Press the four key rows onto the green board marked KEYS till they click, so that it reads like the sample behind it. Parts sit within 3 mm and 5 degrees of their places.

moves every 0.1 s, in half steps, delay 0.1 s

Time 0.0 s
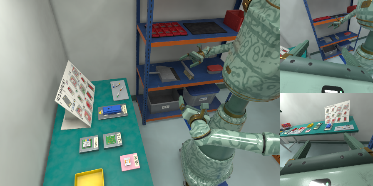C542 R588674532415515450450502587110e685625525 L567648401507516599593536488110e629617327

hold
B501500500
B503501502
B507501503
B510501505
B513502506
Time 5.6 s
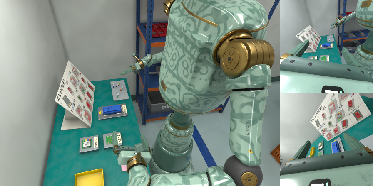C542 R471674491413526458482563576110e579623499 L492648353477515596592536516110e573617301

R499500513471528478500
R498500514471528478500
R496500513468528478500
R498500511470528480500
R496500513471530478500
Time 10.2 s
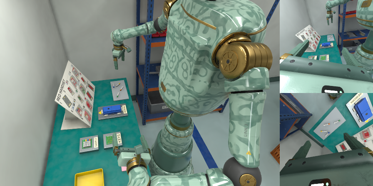C542 R467674518500600500470500405110e536605535 L492651353477516596592536516110e573618301

R501548501e490516513 L500548500e497538497
R501550501e490520510 L501550499e497540497
R500542500e490522510 L501544499e498538496
R500542500e492524509 L500542500e498540496
R500542500e490524507 L500542500e498540496
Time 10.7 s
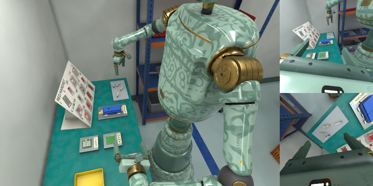C542 R467687518500600500470500405110e533609539 L492664353477516596592536516110e572628300

R500542500e492524506 L500542500e500540497
R500538500e492524506 L500538500e500538497
R500538500e492526506 L501540501e500538497
R500538500e492524506 L501538501e500538497
R500540500e492524506 L500538500e500538497
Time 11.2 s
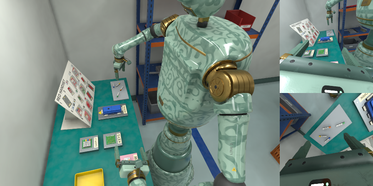C542 R467698518500600500469500405110e531616541 L492675353477516596592536516110e572639299

R500536500e492524506 L500538500e498538496
R501538499e492524506 L500540500e498538496
R500538500e489522506 L501538499e498538496
R500540500e487524505 L501540499e498540496
R500540500e487522505 L500540500e498540496
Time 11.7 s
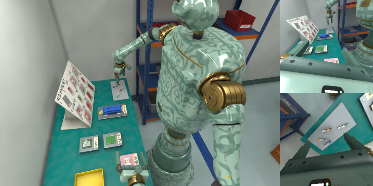C542 R467709518500600500469500405110e528623542 L492686353477516596592536516110e572650298

R500540500e487520505 L500540500e498540496
R500540500e485520505 L500540500e498538496
R500538500e482514505 L501538501e500538494
R500530500e479502508 L501530501e501536493
R499520499e478492506 L500520500e501526493
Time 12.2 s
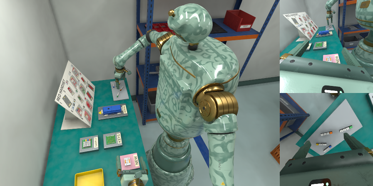C542 R467720518501600500469500405110e524628544 L492697353477516596592536516110e572660297

Re483486503 Le500510494
hold
hold
hold
L500502500
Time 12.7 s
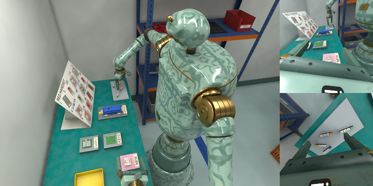C542 R467722518500600500469500405110e521626544 L492699353477516596592536516110e572664296

R501502501500500500460
R506516500501500501460
R513536498500502503460
R511542497499502501486
R507538498
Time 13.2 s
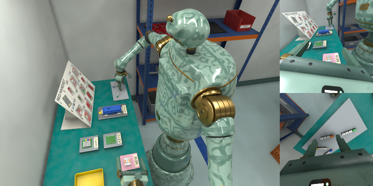C542 R468727518500600500468500405057e523630544 L492699353477516596592536516110e572664296

R503524500
R503510500
hold
R500502500
R500500500500500500478
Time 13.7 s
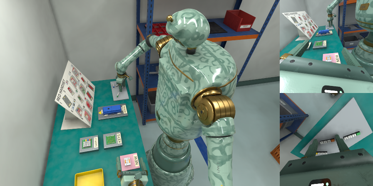C542 R469731518499600500469500405058e525636542 L492699353477516596592536516110e572664296

R500500500
hold
hold
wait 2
R498482490500494503500
R498464476502486507500
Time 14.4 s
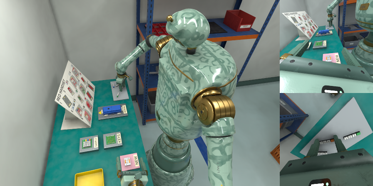C542 R469731518500600500469500405048e525636542 L492699353477516596592536516110e572664296

R496460458500468514500
R494466442501452520500
R491472434501444523500e503492503
R489476430505440524500e511512500
R491480428508436524500
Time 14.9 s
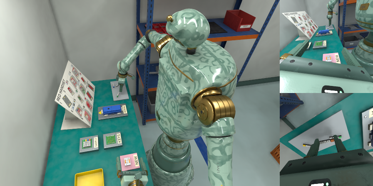C542 R467722506485599498502498400048e524629544 L492699353477515596592536516110e572664296

R492482427511436524500
R494484428513438521500
R492486429518438519500
R494490428519438518500
R495490427520438516500
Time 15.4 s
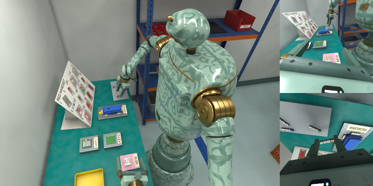C542 R465717486467594495557516420048e525638542 L492699353477516596592536516110e572664296

R495490429523438513500
R495492429524440512500
R495494427526440511500
R498496426527438509500
R498496426528438505500
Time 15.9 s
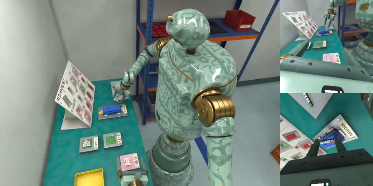C542 R464715466458590493587538470048e521653533 L492699353477516596592536516110e572664296

R498496426530440503500
R498498426528440502500
R499500428528438499500
R499500428528438496500
R499502428528440493500
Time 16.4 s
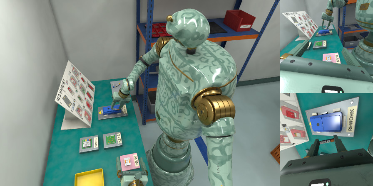C542 R463714446459591493585541534048e511665518 L492699353477516596592536516110e572664296

R501502426525438491500
R501502426525438488500
R501504429524438487500
R502506428521438484500
R503508426518438481500
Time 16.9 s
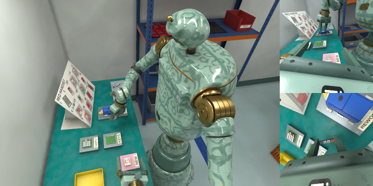C542 R463715424472596496546517587048e495670495 L492699353477516596592536516110e572664296

R503508426516436480500
R504510429512440478500
R504514432509444478500e478496424
R504518435506450479500
R504520446504462484500
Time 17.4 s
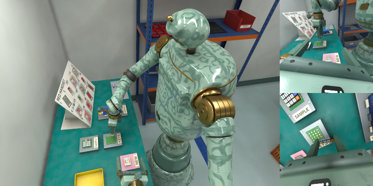C542 R464719406491600499497501600048e487668477 L492699353477516596592536516110e572664296

R502522463501478490500
R501522479
R500512492500498500500
R501504499
hold
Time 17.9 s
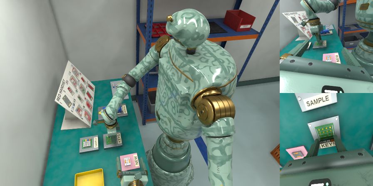C542 R465724397500600500478500597048e486668466 L492699353477516596592536516110e572664296

hold
hold
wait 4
R494502500497500500500
R490506502
R493506502497502500500
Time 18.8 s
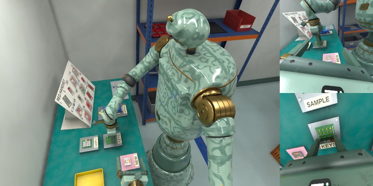C542 R464724397500600499478500597048e486668466 L492699353477516596592536516110e572664296

R499506499
R500508500500500500500
R500508500
R500508500
R501508501
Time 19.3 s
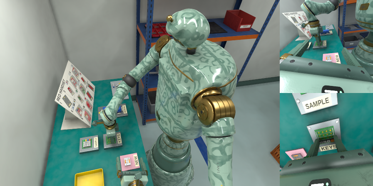C542 R463727397500600499478501598048e487669466 L492699353477516596592536516110e572664296

R501508501
R500508500
R500510500 L500500500
hold
R500504500
R500498500
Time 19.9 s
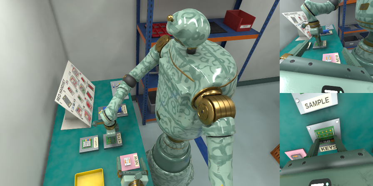C542 R463727397500600499478501598048e487669466 L492699353477516596592536516110e572664296

R500496500
hold
hold
R500498500
R500498500500500500510
R500500500500500500508
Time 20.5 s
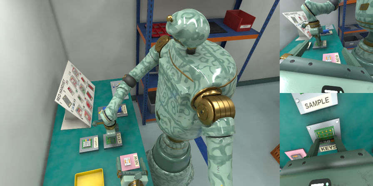C542 R463727397500600499478501598048e487669466 L492699353477516596592536516110e572664296

hold
hold
R501496501500500500508
R500480511500504503500
R496464524499512507500
R492460547496528516500
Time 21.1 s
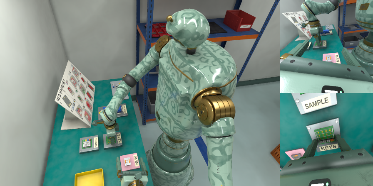C542 R463725398499600499480501598064e487668468 L492699353477515596592536516110e572664296

R488464568495546523500
R487472581492556526500e525508584
R487478587488560527500
R487482590485562524500
R486486591482562522500
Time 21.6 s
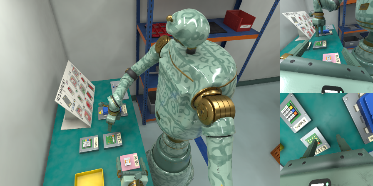C542 R460716416478597497521508598064e491669488 L492699353477515596592536516110e572664296

R486488591479562519500
R489490591478562518500
R489492594475562515500
R490494592473560511500
R490496592472562507500
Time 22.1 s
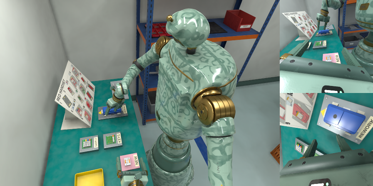C542 R456713441460591496568533566064e503666512 L492699353477515596592536516110e572664296

R491496594472562504500
R490498595472560501500
R492500596470560497500
R493502595471562492500
R494502594473562491500
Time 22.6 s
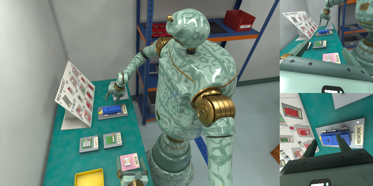C542 R453713467456590496589544507064e514652531 L492699353477515596592536516110e572664296

R494504594476560488500e518438539
R496506592477560484500
R497508593477562481500
R497508593481562479500
R499510592484560476500
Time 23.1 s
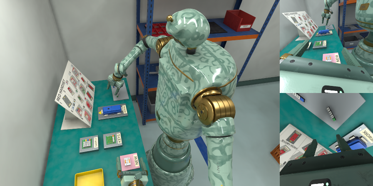C542 R452714492467594497580527446064e517635541 L492699353477515596592536516110e572664296

R499514592486560474500
R499516592492558473500
R501518586495554473500
R502522579498546476500
R502524562499534480500
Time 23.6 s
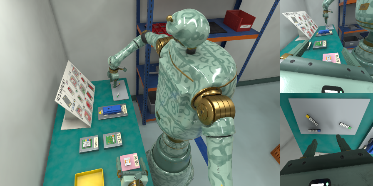C542 R451719517490599499541503409064e516630542 L492699353477516596592536516110e572664296

R503526541501520487500
R501524523
R500514511501502499500
R500504503
hold
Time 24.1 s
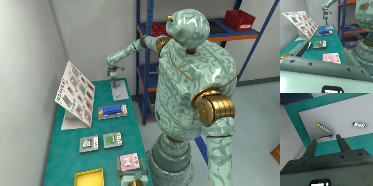C542 R451725527500600500525500403064e514637539 L492699353477516596592536516110e572664296

hold
hold
hold
hold
R501512501500500500494
R500524503
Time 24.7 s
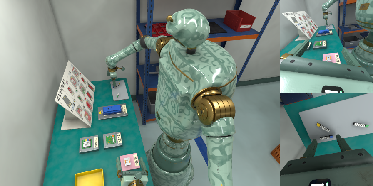C542 R451725527500600500525500403064e514637539 L492699353477516596592536516110e572664296

R501528501
R500520500501502501500
R500512500
R500506500
hold
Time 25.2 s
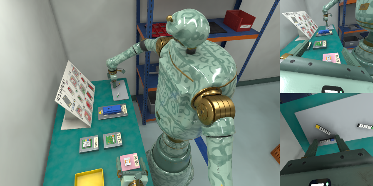C542 R451731528500600500524500403058e514641537 L492699353477516596592536516110e572664296

hold
R501500501500500500478
hold
hold
hold
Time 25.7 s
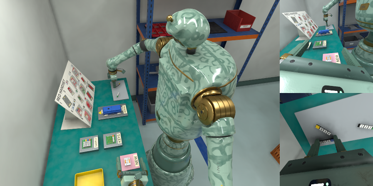C542 R451731528500600500524501403046e514642537 L492699353477516596592536516110e572664296

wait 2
R500482489500494503500
R499464475499486507500
R499458452501472517500
R498462429502456524500
R499466417505444527500
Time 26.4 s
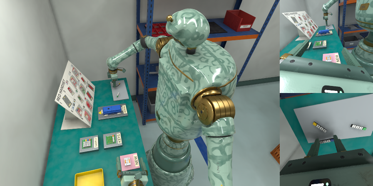C542 R451725522493600500535503406046e516636540 L492699353477516596592536516110e572664296

R499472411507438528500
R500478409511438527500e510508501
R502484411513440524500
R500484409518438522500
R501486408520438519500
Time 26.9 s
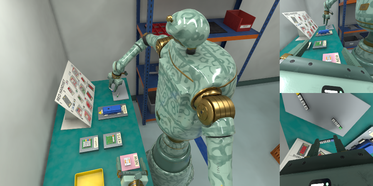C542 R451718498469595498576524440046e518634542 L492699353477516596592536516110e572664296

R503488407523438516500
R503490407526438513500
R506492406527438512500
R506494406529440508500
R507496405530440503500
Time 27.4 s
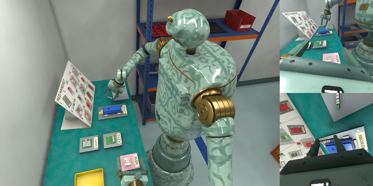C542 R452715473456590496590544499046e516649534 L492699353477516596592536516110e572664296

R507496405530438501500
R508498404530438498500
R509500406528440493500
R510502405528440491500
R511504406525440488500
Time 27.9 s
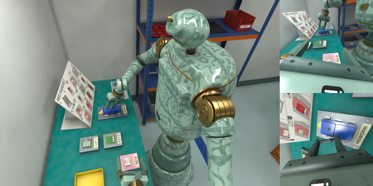C542 R454714445459591496568533565046e502666512 L492699353477516596592536516110e572664296

R513504408524438484500
R513506408523438481500
R513508408521440478500
R513510408516440474500
R514512409512442473500
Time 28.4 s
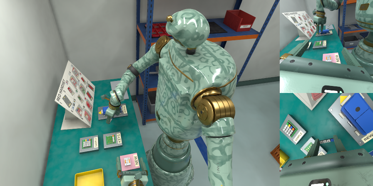C542 R457716422475597498527509596046e491669492 L492699353477516596592536516110e572664296

R514514412509444473500e476496406
R513518425505454477500
R511522436501464482500
R507524457500480489500
R504522476498492496500
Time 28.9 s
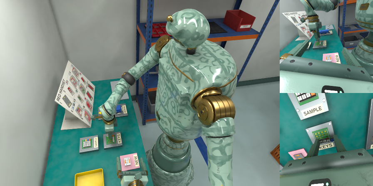C542 R461721400498600500481499598046e485667468 L492699353477516596592536516110e572664296

R501514490500498500500
hold
hold
hold
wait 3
R499504501499500499500
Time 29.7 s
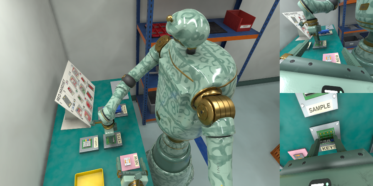C542 R461724396499600500477500597046e486667465 L492699353477516596592536516110e572664296

R497510503496502499500
R500512503
R500510503
R500508500
R500508500
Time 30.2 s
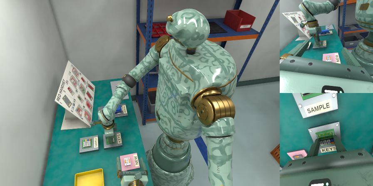C542 R460726397500600498478502598046e486668465 L492699353477516596592536516110e572664296

R501508501
R501510501
hold
hold
R500504500
R500498500
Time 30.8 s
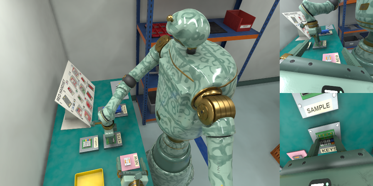C542 R461727397500600498478502598046e487668465 L492699353477516596592536516110e572664296

R500496500
hold
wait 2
R500498500500500500510
hold
hold
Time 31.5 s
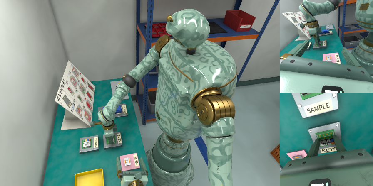C542 R461727397501600499478502598047e486668465 L492699353477516596592536516110e572664296

hold
R500498503500500503508
R500482511
R501466523499502504500
R497462547498506511500
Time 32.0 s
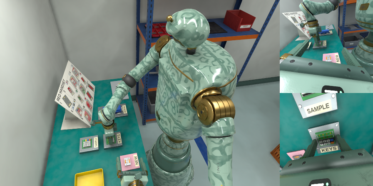C542 R460725397499600499478501598064e486668467 L492699353477515596592536516110e572664296

R495464569495512517500
R494468588494514524500
R494474599494516527500e529498609
R495480602494518524500e537492609
R493484603494518521500e540482606
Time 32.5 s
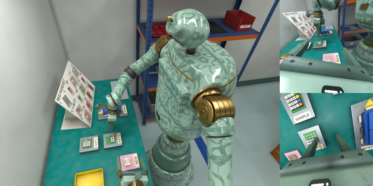C542 R459716417481598494488503599064e489667490 L492699353477515596592536516110e572664296

R495488608495518520500
R495490608495518520500
R496492606496518519500
R496494606498518514500
R496494606499516513500
